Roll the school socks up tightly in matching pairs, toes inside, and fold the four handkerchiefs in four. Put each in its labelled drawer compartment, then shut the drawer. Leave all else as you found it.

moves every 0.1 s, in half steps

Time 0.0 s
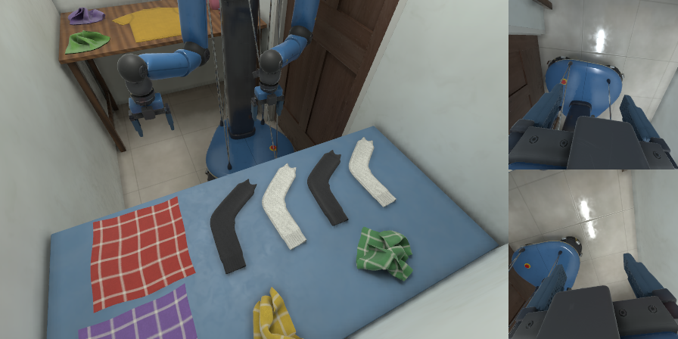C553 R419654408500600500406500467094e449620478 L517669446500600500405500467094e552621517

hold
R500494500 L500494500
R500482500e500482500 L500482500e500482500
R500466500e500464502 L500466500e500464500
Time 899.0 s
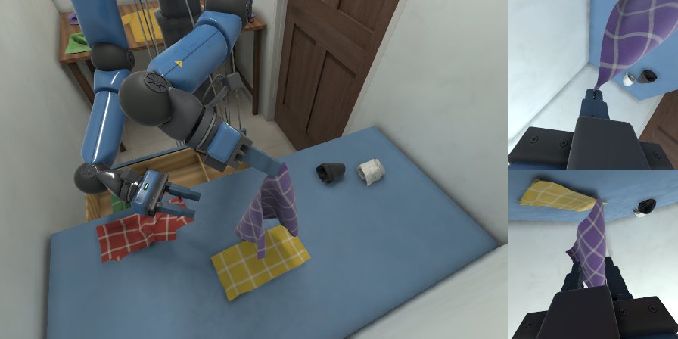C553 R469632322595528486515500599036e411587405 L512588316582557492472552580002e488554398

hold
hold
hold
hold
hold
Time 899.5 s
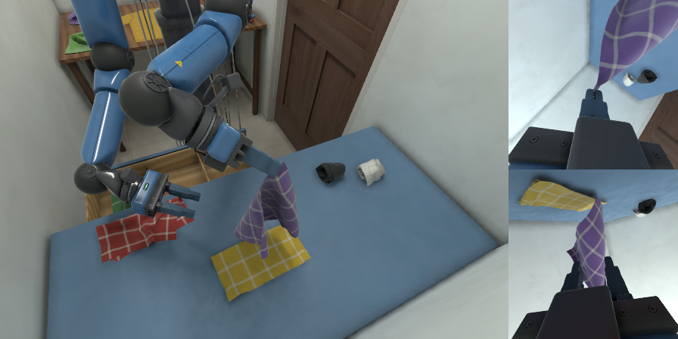C553 R469632322595528486515500599036e411587405 L512588316582557492472552580002e488554398

L500500500500504500500
L502500501500510500500
L502498501500516500500
L502498501500520500500
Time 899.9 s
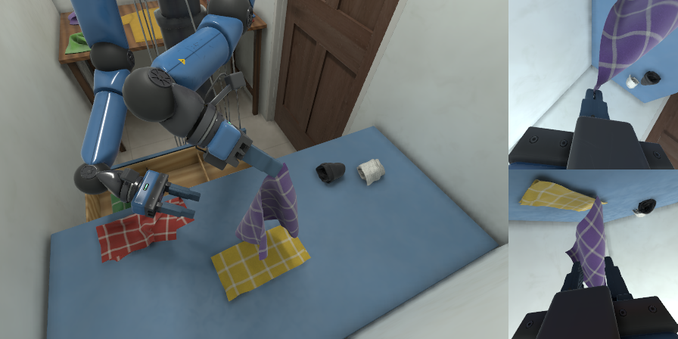C553 R469632321595528486515500599036e411587405 L512588316581557486478552582002e489558401

L502500501500522500500
L502500501500524500500
L502498501501526498500
L501498503499526497500
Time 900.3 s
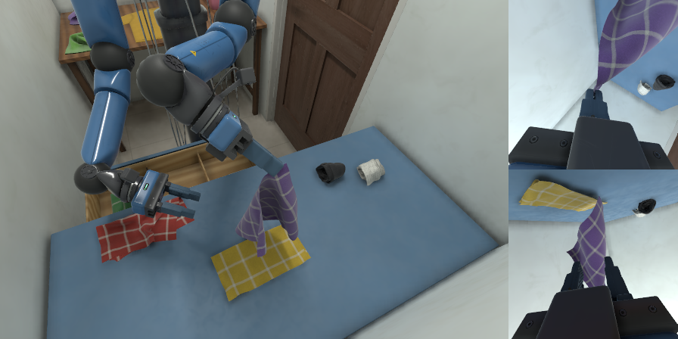C553 R469632322595528486515500599036e411587405 L513588316577557471493552585002e491566409

L501498503498526499500
L500498500500526500500
L500498500500526500500
L501500503500526500500
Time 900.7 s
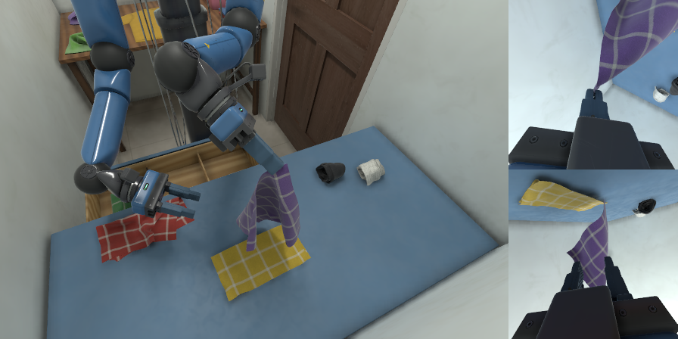C553 R469632322595528486515500599036e411587405 L513588317569557456510553584002e494573417

L501500503500526500500
L500498500500526500500
L500498500500526500500
L499500502498526499500
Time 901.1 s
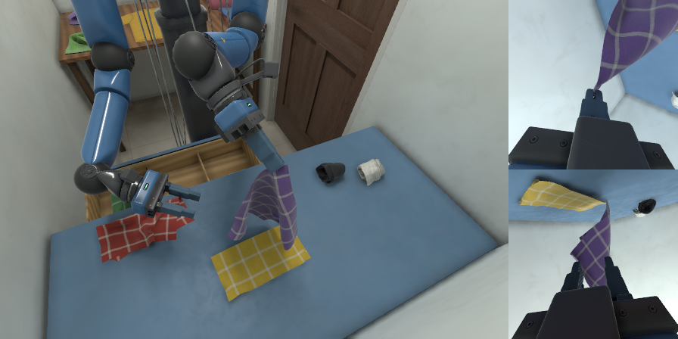C553 R469632322595528486515500599036e411587405 L513588317559557443527553581002e498577424

L498500504498528499500
L499498502500528500500
L499498502500526500500
L498500504500526500500
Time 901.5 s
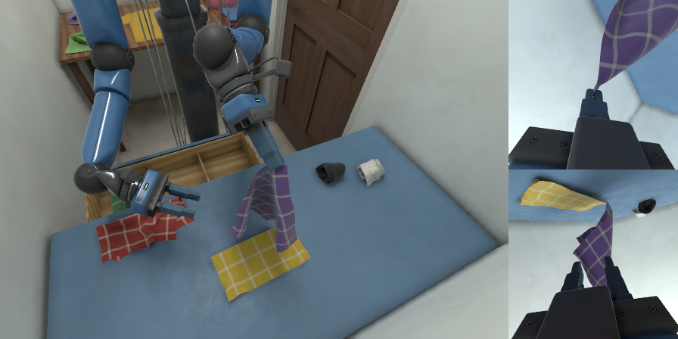C553 R469632322595528486515500599036e411587405 L512587317548557433541553574002e501581431

L498500504500526500500
L498498504500526500500
L499498502500526500500
L497498503500526500500
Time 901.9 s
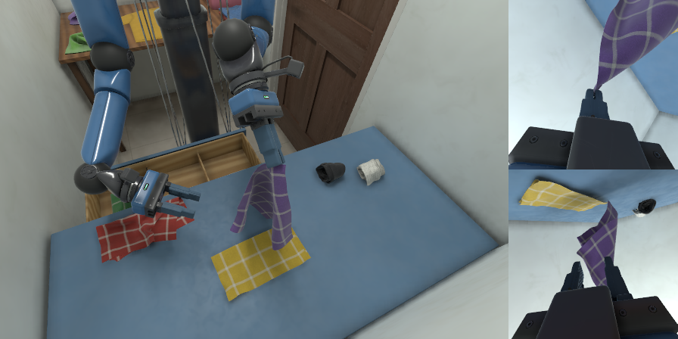C553 R469632322595528486515500599036e411587405 L512587318534557425555553564002e504583436

L498498504498524499500
L498500504498522499500
L498500504500518500500
L499498502500512500500
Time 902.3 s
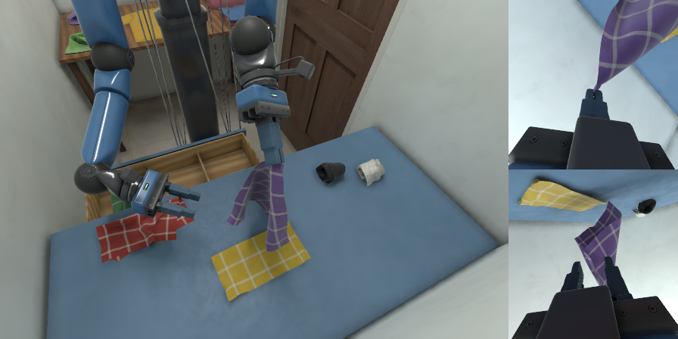C553 R469632322595528486515500599036e411587405 L512587319520556420566553553002e506584440

hold
hold
hold
L499500502
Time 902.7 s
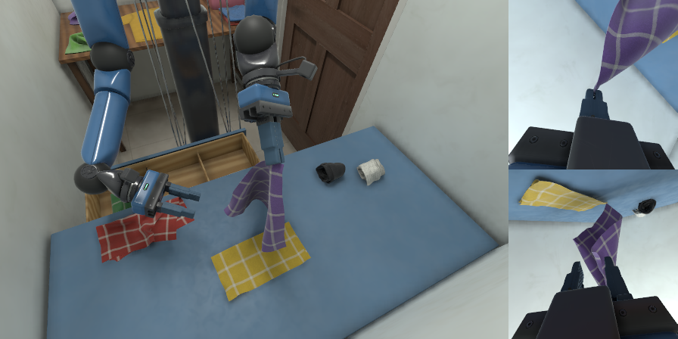C553 R469632322595528486515500599036e411587405 L511587319517556419568553551002e507585440

hold
hold
hold
hold
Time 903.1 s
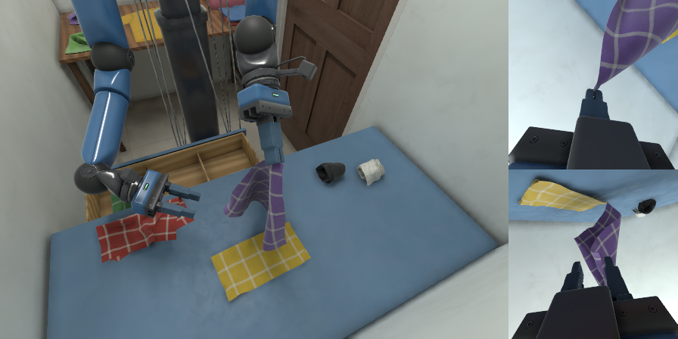C553 R469632322595528486515500599036e411587405 L511587319517556419568553551002e507585440

hold
hold
hold
hold
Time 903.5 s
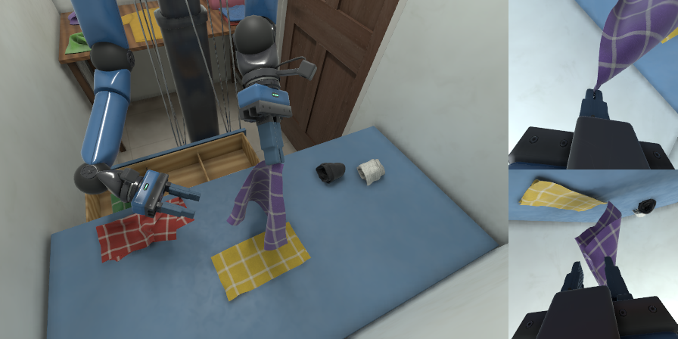C553 R469632322595528486515500599036e411587405 L511587319517556419568553551002e507585440

hold
hold
hold
hold
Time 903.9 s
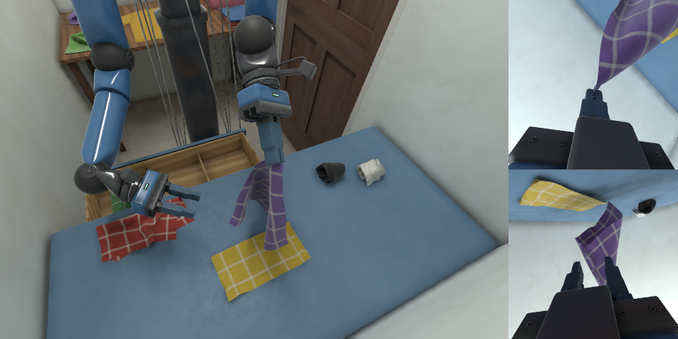C553 R469632322595528486515500599036e411587405 L511587319517556419568553551002e507585440

hold
hold
hold
hold
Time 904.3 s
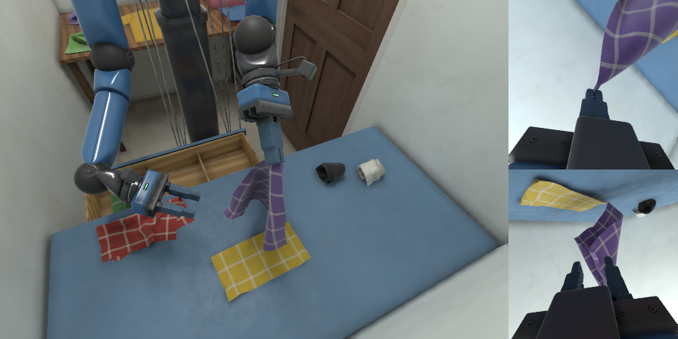C553 R469632322595528486515500599036e411587405 L511587319517556419568553551002e507585440

hold
hold
hold
hold
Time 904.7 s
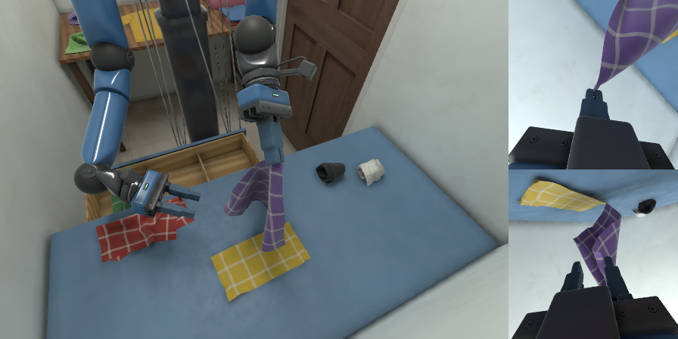C553 R469632322595528486515500599036e411587405 L511587319517556419568553551002e507585440

hold
hold
hold
hold
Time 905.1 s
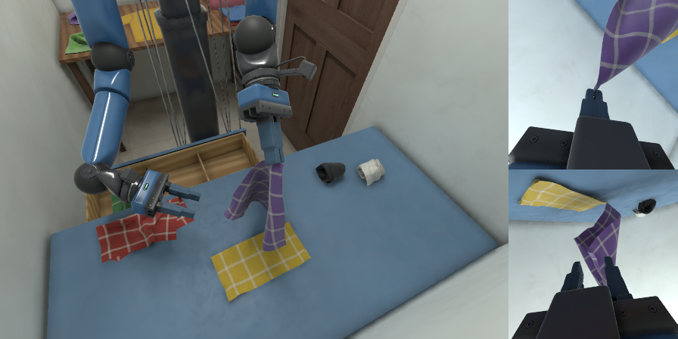C553 R469632322595528486515500599036e411587405 L511587319517556419568553551002e507585440

hold
hold
hold
hold
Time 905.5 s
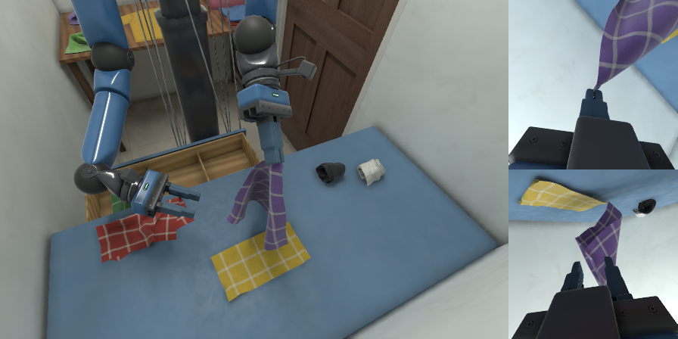C553 R469632322595528486515500599036e411587405 L511587319517556419568553551002e507585440

hold
hold
hold
hold
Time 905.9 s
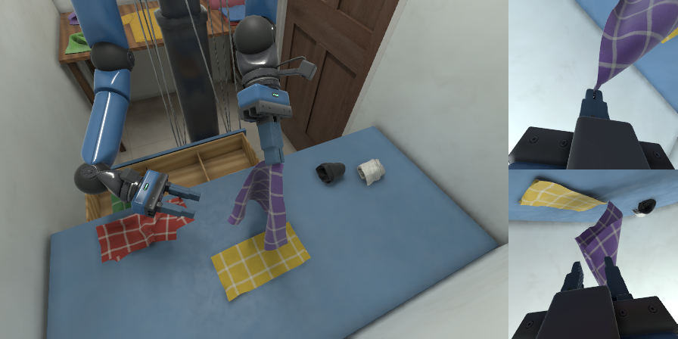C553 R469632322595528486515500599036e411587405 L511587319517556419568553551002e507585440

hold
hold
hold
hold
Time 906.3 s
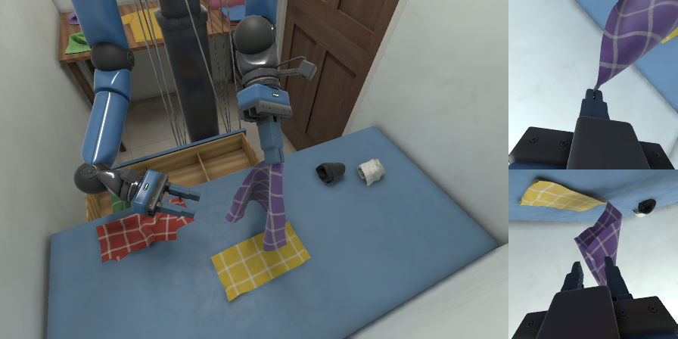C553 R469632322595528486515500599036e411587405 L511587319517556419568553551002e507585440

hold
hold
hold
hold
